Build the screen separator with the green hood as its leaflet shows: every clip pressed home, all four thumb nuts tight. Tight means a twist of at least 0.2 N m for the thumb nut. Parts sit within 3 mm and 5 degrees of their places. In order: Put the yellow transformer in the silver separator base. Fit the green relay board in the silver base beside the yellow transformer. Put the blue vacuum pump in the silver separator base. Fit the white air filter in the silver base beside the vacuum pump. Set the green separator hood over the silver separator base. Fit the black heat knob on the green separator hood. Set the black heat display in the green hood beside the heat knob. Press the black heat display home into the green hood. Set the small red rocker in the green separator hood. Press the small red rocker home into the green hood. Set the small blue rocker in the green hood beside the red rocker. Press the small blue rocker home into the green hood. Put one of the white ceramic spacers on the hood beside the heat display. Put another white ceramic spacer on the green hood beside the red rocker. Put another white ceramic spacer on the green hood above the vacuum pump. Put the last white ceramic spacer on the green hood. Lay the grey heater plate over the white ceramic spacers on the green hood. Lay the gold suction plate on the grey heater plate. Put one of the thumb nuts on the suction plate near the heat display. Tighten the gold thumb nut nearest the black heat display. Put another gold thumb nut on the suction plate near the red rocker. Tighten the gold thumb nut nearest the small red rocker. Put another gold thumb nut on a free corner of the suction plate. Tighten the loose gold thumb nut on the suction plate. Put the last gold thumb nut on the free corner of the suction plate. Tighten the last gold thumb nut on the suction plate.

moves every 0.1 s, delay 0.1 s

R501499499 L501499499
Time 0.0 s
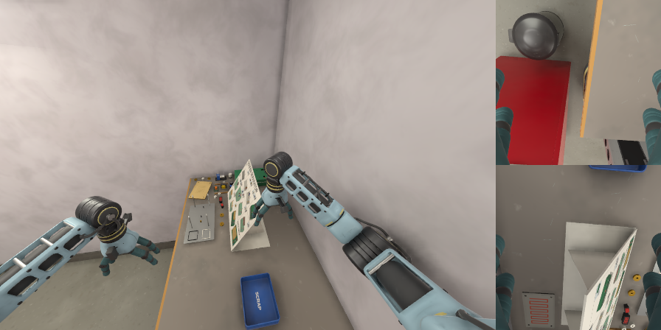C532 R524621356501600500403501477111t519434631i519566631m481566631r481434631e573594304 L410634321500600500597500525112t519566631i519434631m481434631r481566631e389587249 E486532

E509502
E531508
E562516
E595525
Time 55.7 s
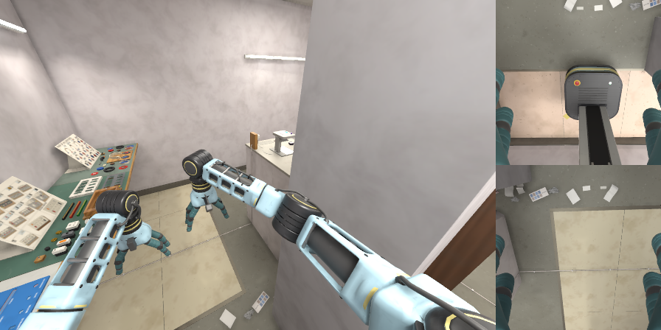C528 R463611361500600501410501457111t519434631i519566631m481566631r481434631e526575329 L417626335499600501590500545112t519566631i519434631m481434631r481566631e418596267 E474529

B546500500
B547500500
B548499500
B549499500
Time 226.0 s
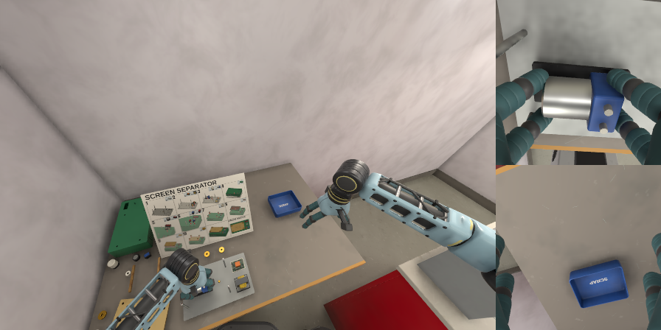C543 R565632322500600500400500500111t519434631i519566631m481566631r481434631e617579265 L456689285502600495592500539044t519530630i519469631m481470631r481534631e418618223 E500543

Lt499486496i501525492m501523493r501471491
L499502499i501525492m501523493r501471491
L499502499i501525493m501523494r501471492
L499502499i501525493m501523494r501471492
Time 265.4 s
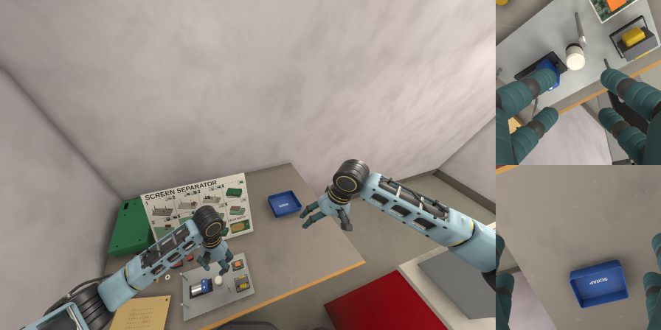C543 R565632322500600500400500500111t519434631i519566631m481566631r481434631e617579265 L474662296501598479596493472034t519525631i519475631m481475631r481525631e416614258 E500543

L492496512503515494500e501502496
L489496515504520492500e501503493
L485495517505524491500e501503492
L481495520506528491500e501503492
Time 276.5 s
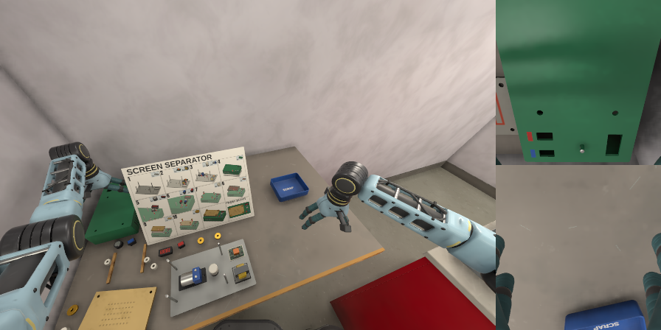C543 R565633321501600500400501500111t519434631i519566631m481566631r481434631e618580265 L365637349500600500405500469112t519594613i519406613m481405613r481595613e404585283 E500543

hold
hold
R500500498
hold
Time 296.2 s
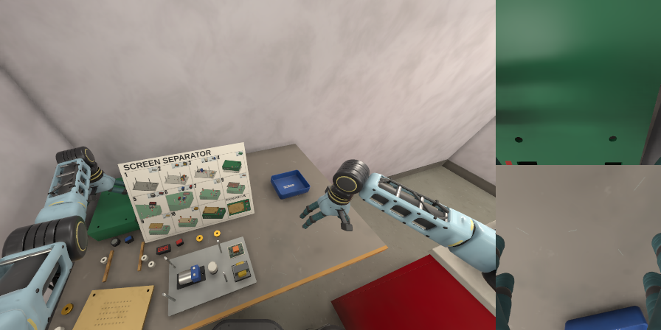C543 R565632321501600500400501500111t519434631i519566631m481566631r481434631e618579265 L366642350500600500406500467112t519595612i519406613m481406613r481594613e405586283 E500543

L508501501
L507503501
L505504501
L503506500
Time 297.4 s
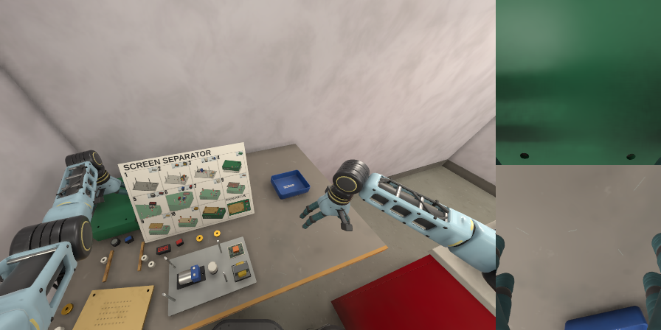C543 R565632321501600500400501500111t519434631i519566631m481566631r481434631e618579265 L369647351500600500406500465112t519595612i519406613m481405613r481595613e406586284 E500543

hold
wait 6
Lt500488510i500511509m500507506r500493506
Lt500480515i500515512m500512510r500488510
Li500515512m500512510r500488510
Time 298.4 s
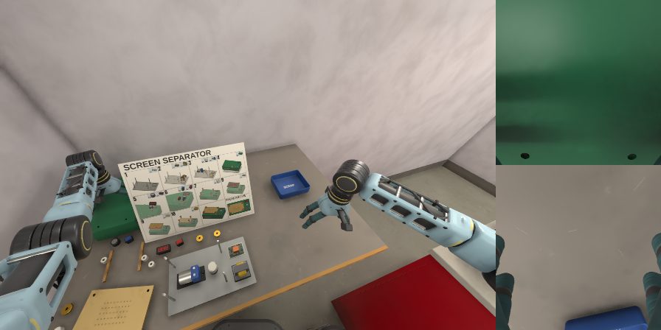C543 R565632321501600500400501500111t519434631i519566631m481566631r481434631e618579265 L369646351500600500406500465112t519588618i519411618m481410617r481590617e406586284 E500543

Lt500474514i500516510m500516511r500484511
Lt500469515i500516511m500516511r500484511
Lt500469514i500516510r500484510
Lt500469513r500483510
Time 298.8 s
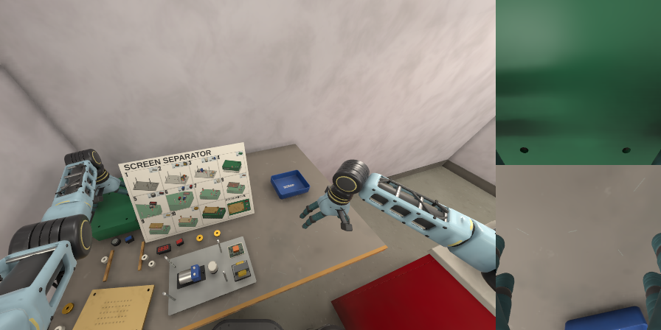C543 R565632322500600500400500500111t519434631i519566631m481566631r481434631e617579266 L368645352500600500406500466112t519580624i519412618m481411619r481583623e406585285 E500543

Lt500468511
Lt499469511
hold
hold
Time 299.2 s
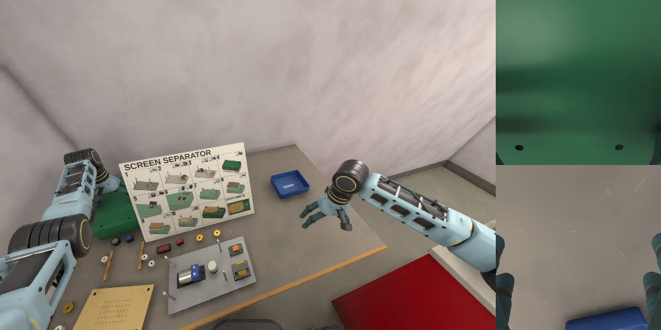C543 R565632322500600500400500500111t519434631i519566631m481566631r481434631e617579266 L368645352500600500406500466112t518575627i519410617m481410617r481578626e406585285 E500543

hold
hold
hold
hold
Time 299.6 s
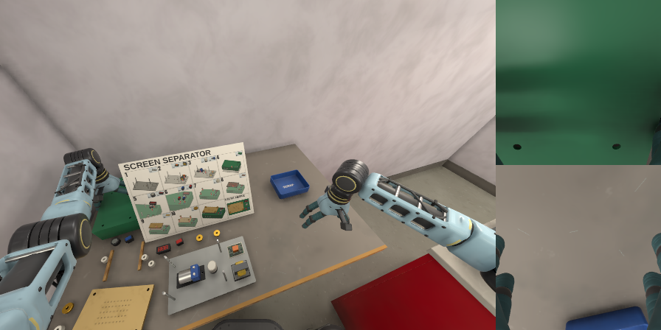C543 R565632322500600500400500500111t519434631i519566631m481566631r481434631e617579266 L368644352500600500406500465112t518572628i519409616m481409617r481576627e405585285 E500543

hold
hold
hold
hold
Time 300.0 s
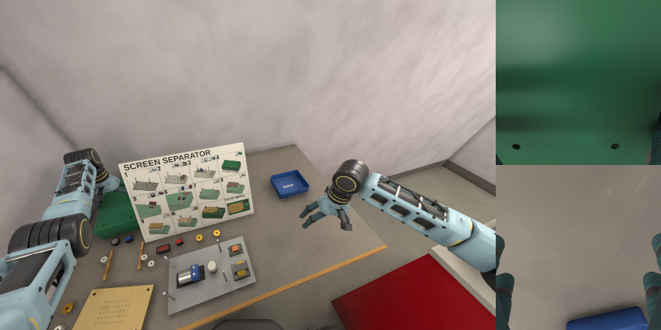C543 R565632322500600500400500500111t519434631i519566631m481566631r481434631e617579266 L368644352501600500406501465112t518571629i519408616m481409616r481575628e405585285 E500543

Lt500509495i500501500m500496496r500509494
Lt500519488r500516489
Lt500523484i500501501r500516489
Lt500518486i500503504m500501500r500515488
Li500505505r500512489
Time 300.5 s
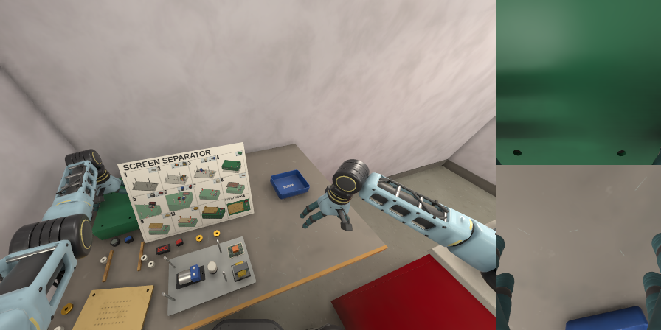C543 R565632322501600500400501500111t519434631i519566631m481566631r481434631e617579265 L369646351501600500406501465112t518590616i519407614m481405612r481589618e406585284 E500543

Lt500502498m500503503r500504496
Lt500499501i500511509m500504504r500498502
Lm500504504r500495505
Li500508506m500505504
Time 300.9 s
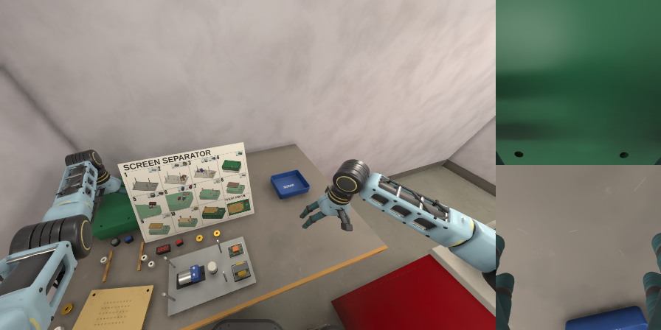C543 R565632322500600500400500500111t519434631i519566631m481566631r481434631e617579265 L369646351501600500406501465112t518595613i519408616m481408615r481594613e406585284 E500543

hold
Li500505503
Li500503502m500501500
Li500501501m500498499
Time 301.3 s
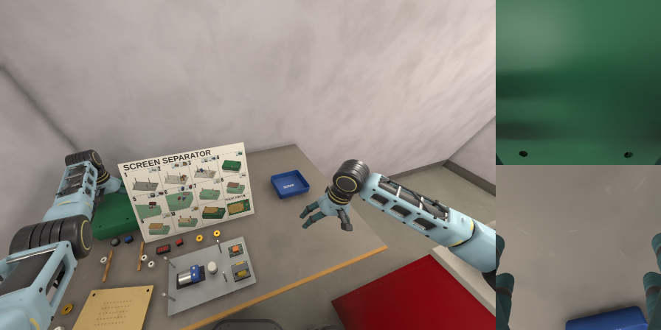C543 R565632322500600500400500500111t519434631i519566631m481566631r481434631e617579265 L369646351501600500406501465112t518595613i519411617m481410617r481591616e406586284 E500543

Li500499500m500496497
hold
Li500499500m500500499
L500500498500500501500m500501501
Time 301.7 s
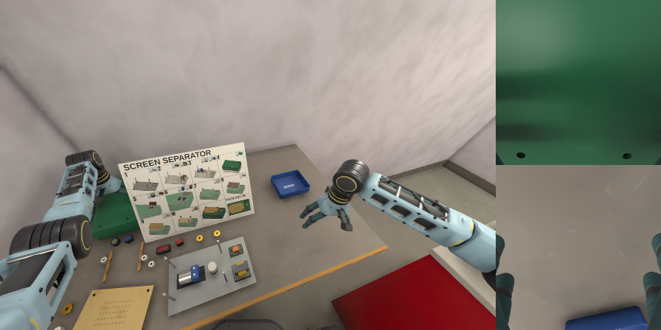C543 R565632321501600500400501500111t519434631i519566631m481566631r481434631e618579265 L369647351501600500406501465112t518595613i519407614m481407614r481591616e406586284 E500543

Li500502501
Li500499498m500501501
Li500499499m500503502
L502501499i500503502m500500499
L503501500i500501502m500501501
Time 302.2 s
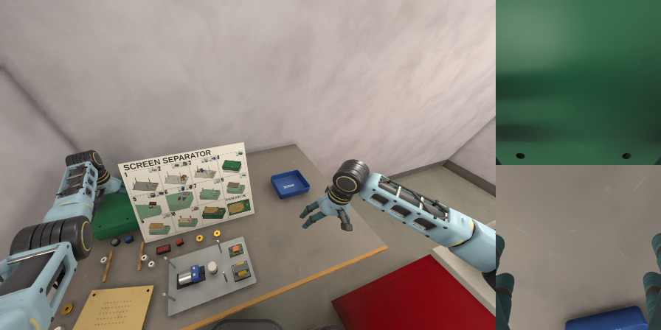C543 R565632321501600500400501500111t519434631i519566631m481566631r481434631e617579265 L369647351500600500406500465112t518595613i519406613m481407614r481591616e406586284 E500543

L503502500i500502502m500502502
L503502499i500502503r500499501
Li500504504r500498502
Lr500497503
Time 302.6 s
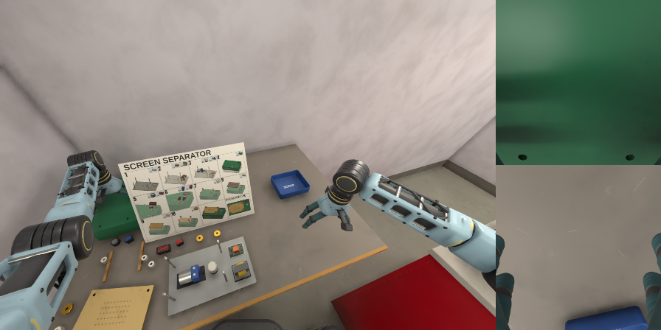C543 R565632322501600500400501500111t519434631i519566631m481566631r481434631e617579265 L369647351500600500406500465112t518595613i519407615m481408615r481592615e407586284 E500543

Li500501500
Li500497497
hold
Lt501494505i500502502m500504503r500499501
Lt501489509i500509508m500511508r500495505
Lm500510508
Lt500490508i500511509r500494505
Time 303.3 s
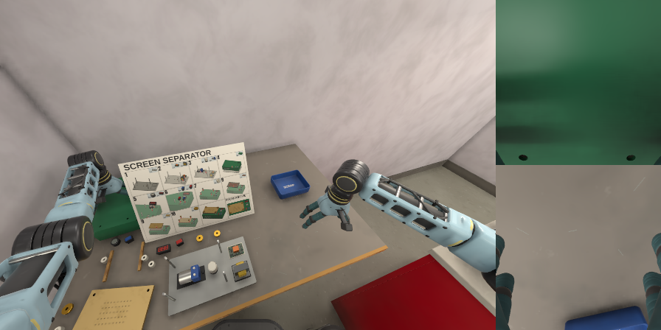C543 R565632322501600500400501500111t519434631i519566631m481566631r481434631e617579265 L369647352500600500406500465112t519589617i519408615m481410617r481592616e407586284 E500543

Lt500486510i500514510m500507505
Lt499482512i500516511m500507505
Lt499478513i500516511
hold
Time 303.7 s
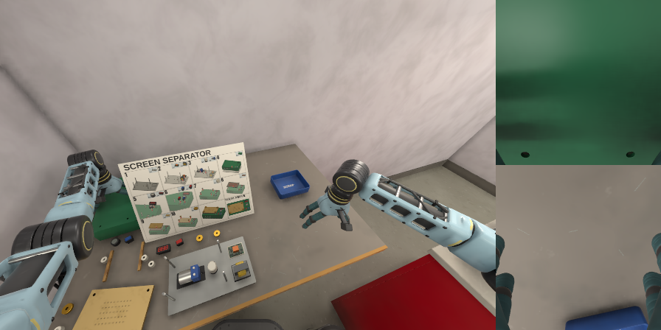C543 R565632322500600500400500500111t519434631i519566631m481566631r481434631e617579266 L369646352500600500406500465112t519587619i519411618m481412618r481589618e406586284 E500543

hold
hold
Li500516511m500507505r500497502
hold
hold
Lr500497502
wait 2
L502504499
L502503499
hold
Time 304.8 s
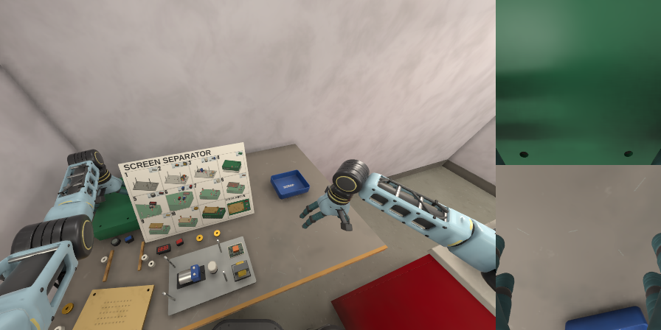C543 R565632322500600500400500500111t519434631i519566631m481566631r481434631e617579266 L369646352499600499406499465112t518585621i519411618m481411618r481587619e406586285 E500543

L502503499
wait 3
L502503499
L502502499
hold
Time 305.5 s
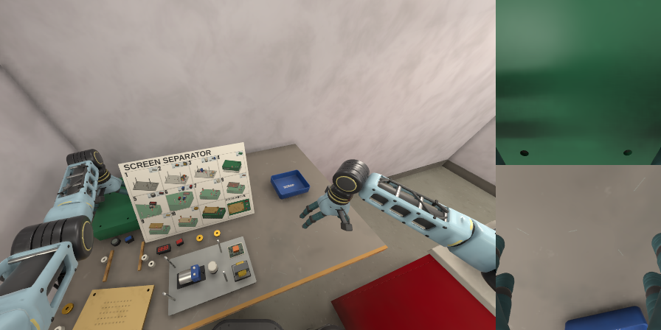C543 R565632322501600500400501500111t519434631i519566631m481566631r481434631e617579266 L369646351500600499406499466112t518584622i519411618m481412618r481586620e406586284 E500543

L502502499r500498502
Lr500497502
hold
Lr500496502
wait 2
L502502500
L502501500
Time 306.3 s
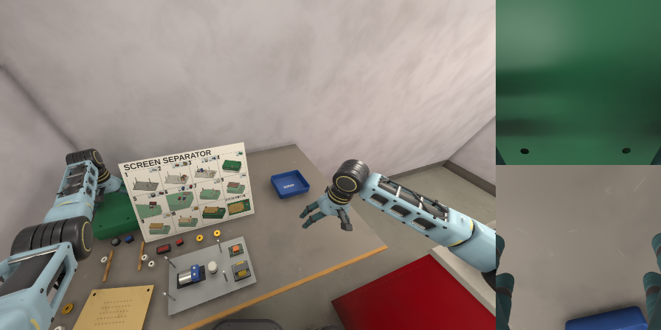C543 R565632322501600500400501500111t519434631i519566631m481566631r481434631e617579266 L369645351500600499406500466112t518583623i519412619m481412618r481584621e406586284 E500543

hold
Li500514509r500497502
Li500512509
Li500511508r500496502
hold
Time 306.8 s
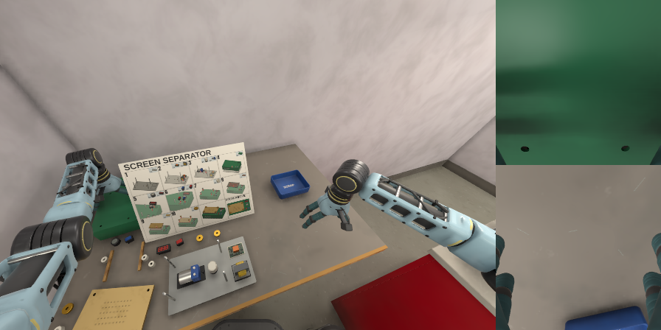C543 R565632322501600500400501500111t519434631i519566631m481566631r481434631e617579266 L369645352500600499406499466112t518582623i519412619m481413619r481583622e406586284 E500543

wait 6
L502502499
hold
hold
hold
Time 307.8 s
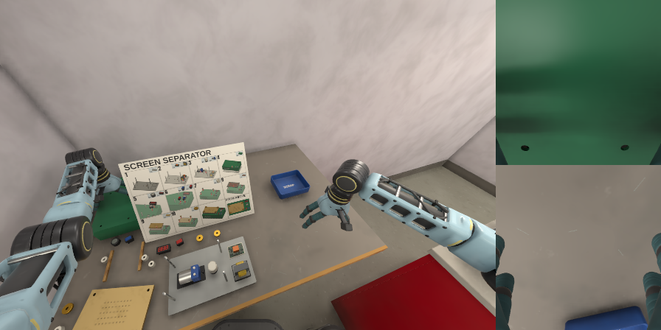C543 R565632322501600500400501500111t519434631i519566631m481566631r481434631e617579266 L369644351500600499406500466112t518581624i519413620m481413619r481582622e406586284 E500543

hold
hold
hold
L502501500
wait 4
Li500510507r500496502
hold
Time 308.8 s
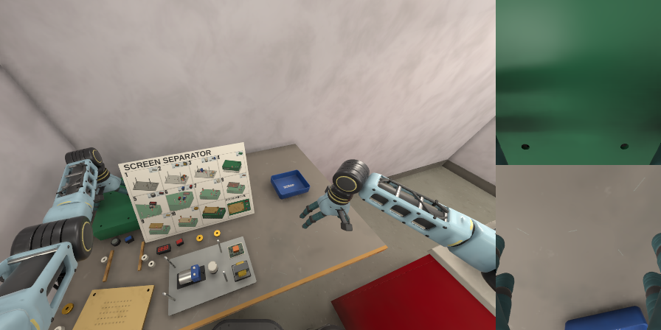C543 R565632322501600500400501500111t519434631i519566631m481566631r481434631e617579266 L369644351500600499406500466112t518580624i519413620m481414620r481580622e406586284 E500543

Li500509507
L501502499
hold
hold
hold
L501501499
hold
L501500499
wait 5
L502500499
hold
L501500499
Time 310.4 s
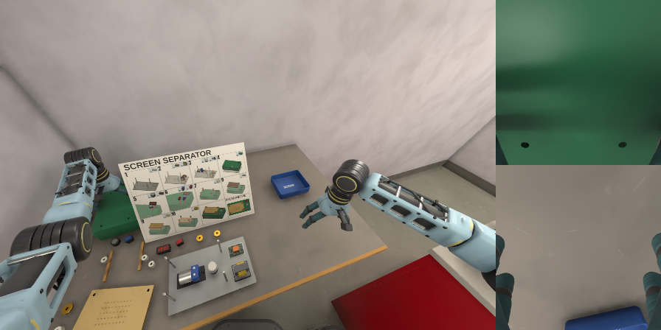C543 R565632322501600500400501500111t519434631i519566631m481566631r481434631e618579265 L369643351500600500406500466112t518579625i519414620m481414620r481579623e406587283 E500543

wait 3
L502500499
L502499499
hold
hold
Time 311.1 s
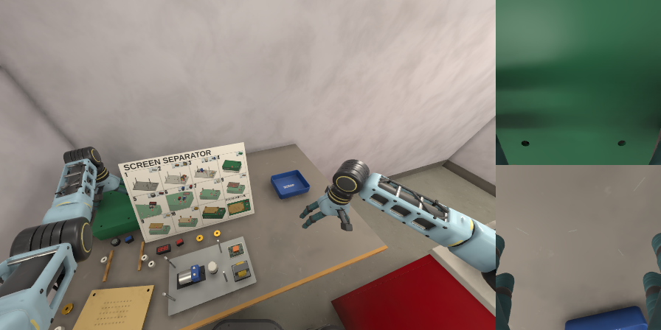C543 R565632322501600500400501500111t519434631i519566631m481566631r481434631e618579265 L370643351500600500406500466112t518578626i519414621m481415620r481579623e406587283 E500543

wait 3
Li500508506
hold
Li500509506
hold
hold
L502497499
L501492499
L500486499
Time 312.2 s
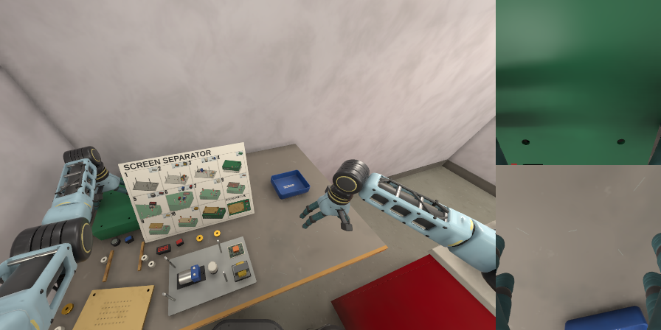C543 R565632322501600500400501500111t519434631i519566631m481566631r481434631e618579265 L370642351500600499406500466112t518575627i519415622m481415621r481578624e406587283 E500543

L498482498
L496479498i500506504m500503502
L495480497
L501500498
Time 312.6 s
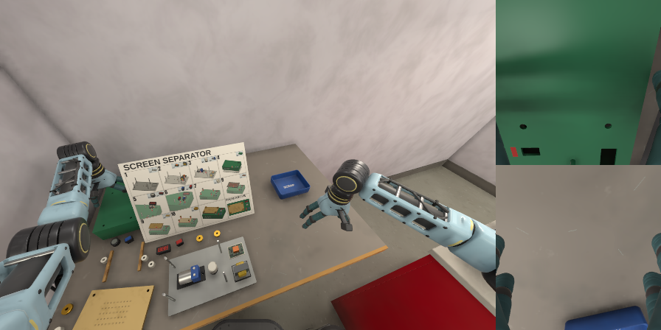C543 R565632321501600500400501500111t519434631i519566631m481566631r481434631e618579265 L368636351500600500406500465112t518566632i519424627m481419623r481578624e405586283 E500543

hold
hold
hold
hold
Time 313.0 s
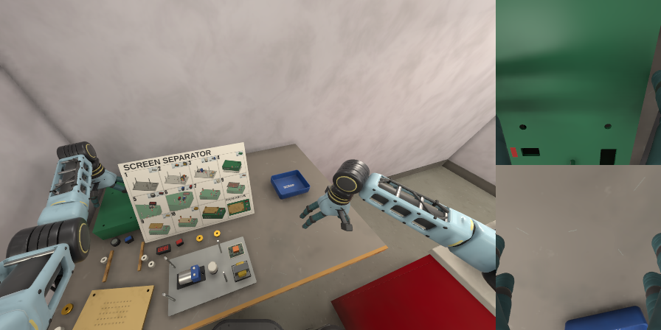C543 R565632321501600500400501500111t519434631i519566631m481566631r481434631e618579265 L369638351500600500406500465112t518566632i519424628m481419623r481578624e405586283 E500543

hold
Li500501500m500501501r500499501
Li500504501m500505503r500496503
Li500507502m500510505r500492505
Lt501500499i500508503m500513506r500490506
Lm500510505r500491505
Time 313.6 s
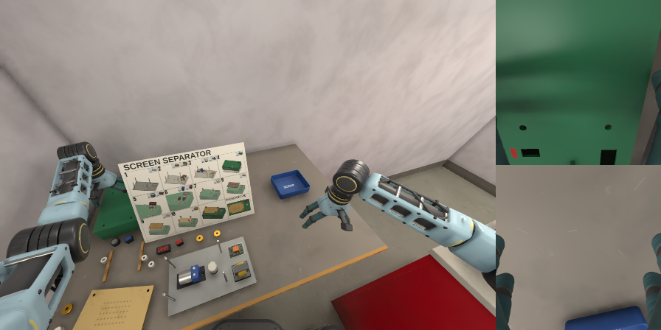C543 R565632321501600500400501500111t519434631i519566631m481566631r481434631e618579265 L369638351500600500406500465112t518566632i519429629m481425627r481573627e405586283 E500543

hold
Lm500503502
hold
Lt500498500i500503500m500503500r500497500
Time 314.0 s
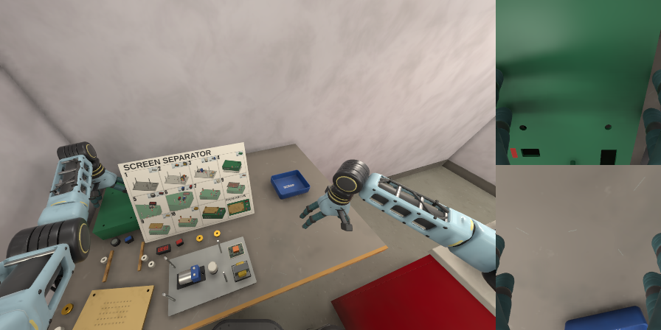C543 R565632321501600500400501500111t519434631i519566631m481566631r481434631e618579265 L369638351500600500406500465112t519566631i519433631m481433631r481566631e405586283 E500543

L499494499t500487500i500513500m500513500r500488500
L496487499m500512500r500488500
L494485500501495500500t500488500i500511500m500511500r500489500
L493488500503488500500t500488500i500511500m500511500r500489500
L494493500504481500500t500488500i500511500m500511500r500489500
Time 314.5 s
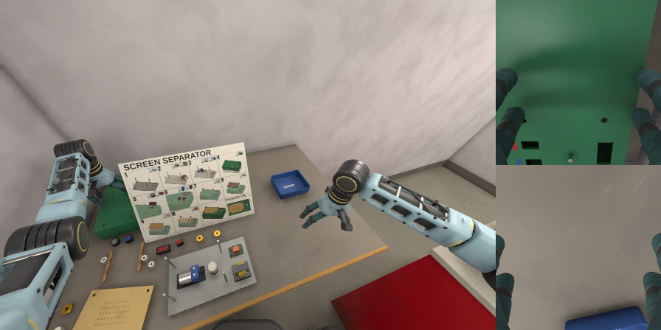C543 R565632321501600500400501500111t519434631i519566631m481566631r481434631e618579265 L368635351500600500407500463089t519552631i519446631m481447631r481553631e405585283 E500543

L494495501505478500500t500488500i500511500m500511500r500489500
L494497501505477500500t500488500i500511500m500511500r500489500
L494497501505477500500t500488500i500511500m500511500r500489500
L494497501505477500500t500488500i500511500m500511500r500489500
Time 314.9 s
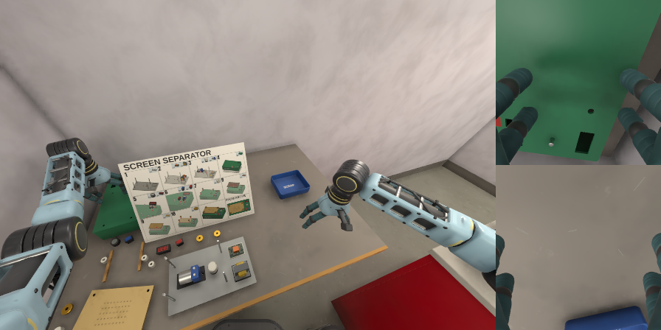C543 R565632321501600500400501500111t519434631i519566631m481566631r481434631e618579265 L365634352499600505419503442061t519536631i519459631m481459632r481540631e404586282 E500543

L494497502506477500500t500489500i500512500m500512500r500488500
L494497502506476500500t500495500i500512500m500512500r500488500
L495497502505476500500i500504499m500504499r500498499
L495497501505477500500t500489497i500515496m500515496r500485496
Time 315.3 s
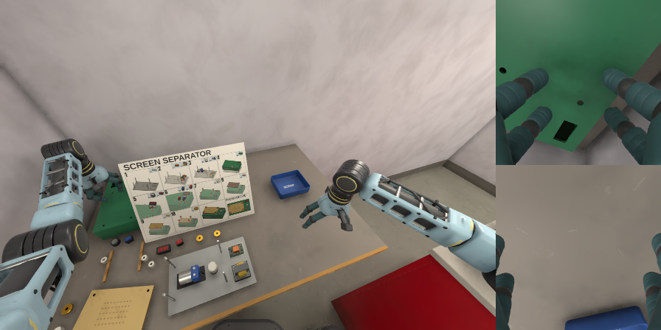C543 R565632321501600500400501500111t519434631i519566631m481566631r481434631e618579265 L363633353497599511437507423037t519525631i519472632m481472632r481528632e405588281 E500543

L495496501505477500500t500498499i500504499m500504499r500496499
L494496501505477500500t500491497i500515496m500515496r500484496
L494496501505477500500t500504501i500498501m500498501r500502501
L494497502505477500500
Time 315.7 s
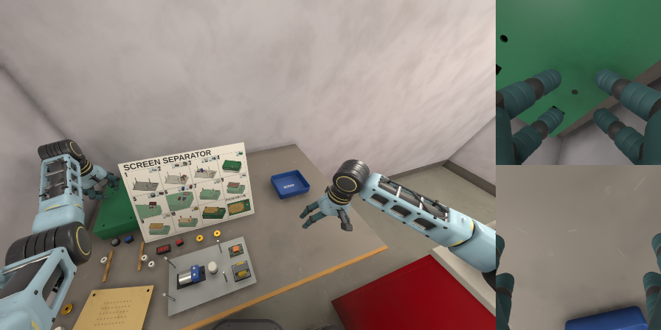C543 R565632321501600500400501500111t519434631i519566631m481566631r481434631e618579265 L361632354494599515459511410020t519518629i519482629m481482629r481517629e405589281 E500543

L494497502505476500500t500505502i500494502m500494502
L495498502506476500500
L495497502506477500500
L495497502506477500500
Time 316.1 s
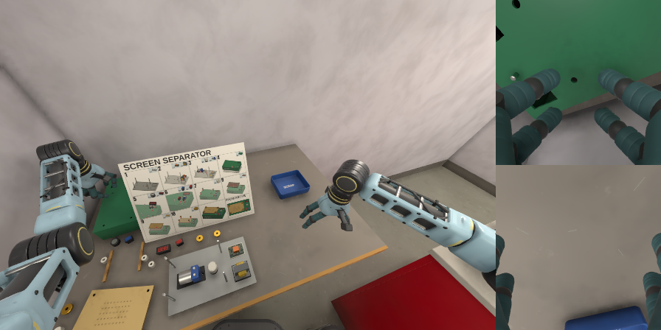C543 R565632321501600500400501500111t519434631i519566631m481566631r481434631e618579265 L359631355490598519484517403029t519523631i519478631m481478631r481522631e406590281 E500543

L494496502505477500500
L494497502505477500500
L494497502505477500500
L494497502505477500500
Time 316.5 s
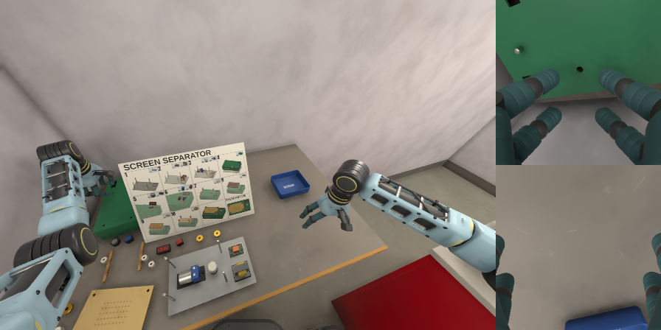C543 R565632321501600500400501500111t519434631i519566631m481566631r481434631e618579265 L357630356485597521507522403029t519523631i519477631m481478631r481523631e407591281 E500543

L494497502505477500500
L496498502504482500500
L498498501503489500500
hold
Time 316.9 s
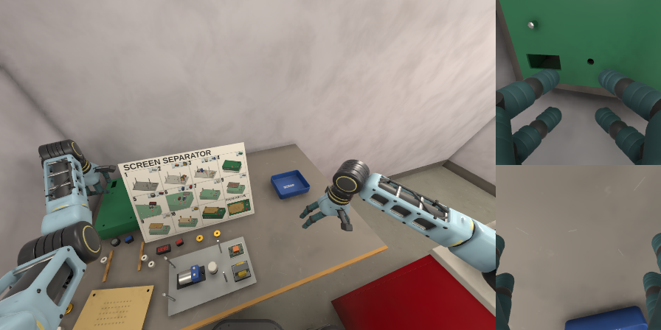C543 R565632321501600500400501500111t519434631i519566631m481566631r481434631e618579265 L355630357480596522532527409030t519523631i519477631m481478631r481523631e408591282 E500543

L500499499
hold
hold
L500499497
L497499492500499500500 B502501497
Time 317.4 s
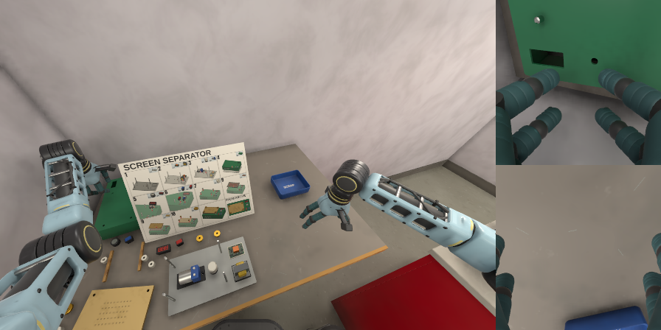C543 R565632321501600500400501500111t519434631i519566631m481566631r481434631e618579265 L354630357479595522534528410030t519523631i519477631m481478631r481523631e409591282 E500543

L494499484500498500500 B505502492
L490500476500497500500 B508503488
L487501468499496500500 B511503484
L485500461500495500500 B513504482
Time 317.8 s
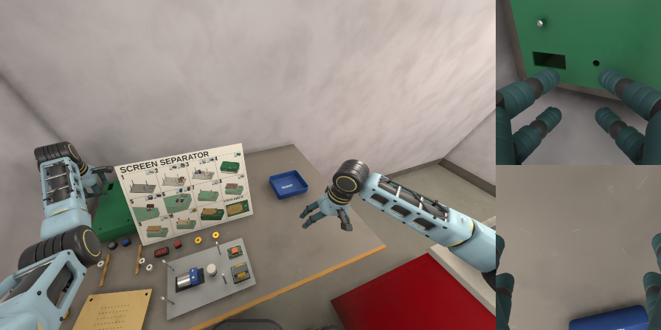C543 R565632322501600500400501500111t519434631i519566631m481566631r481434631e618579265 L352630352479595522536528411030t519523631i519477631m481478631r481523631e408595280 E500543

L484499457500495500500e497520478 B513505481
L484499455500495500500 B512505481
L485499456499495500500 B511504482
L488499461499496500500 B510503485
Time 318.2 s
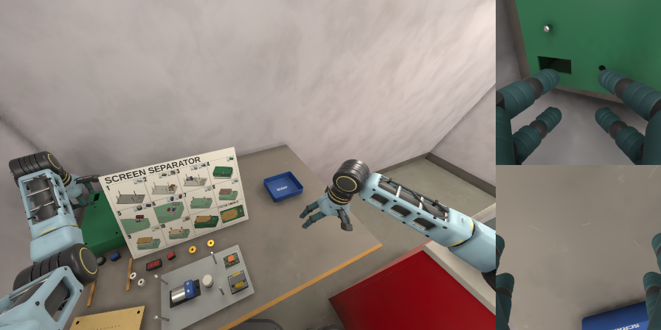C543 R565632321501600500400501500111t519434631i519566631m481566631r481434631e618579265 L348630340478595521540529413030t519523631i519477631m481478631r481523631e407600272 E500543

L491499470499496500500 B508502489
L494499480 B505501494
L497499488
hold
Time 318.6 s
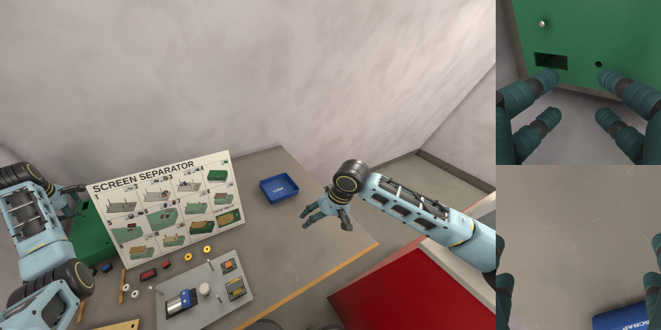C543 R565632321501600500400501500111t519434631i519566631m481566631r481434631e618579265 L344629329477595520544528415030t519523631i519477631m481478631r481523631e406604266 E500543

hold
hold
hold
hold
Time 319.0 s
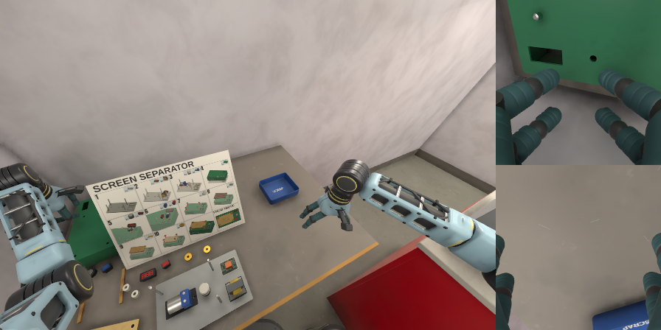C543 R565632322501600500400501500111t519434631i519566631m481566631r481434631e618579265 L344629329477595519544528415030t519523631i519477631m481478631r481523631e406604266 E500543

hold
hold
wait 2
L496502505501500500500t500498500i500501500m500502500r500499500
L491505512502500499500t500495500i500504500m500504500r500496500
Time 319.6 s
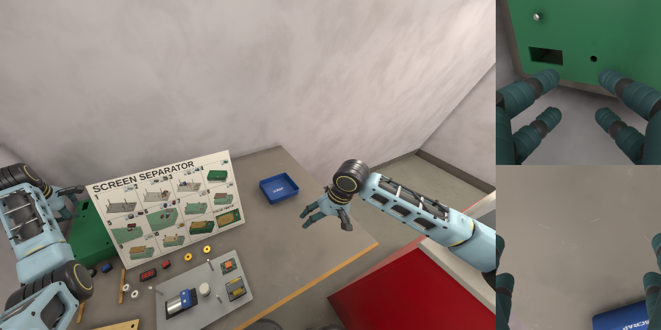C543 R565632322501600500400501500111t519434631i519566631m481566631r481434631e618579265 L344629329477595519544528415030t519523631i519477631m481478631r481523631e406604266 E500543

L488507516503501499500
L486507518503501499500t500496500i500504500m500504500
L486507518504501499500r500498500
L485507519504500499500t500492497i500512496m500512496r500489496
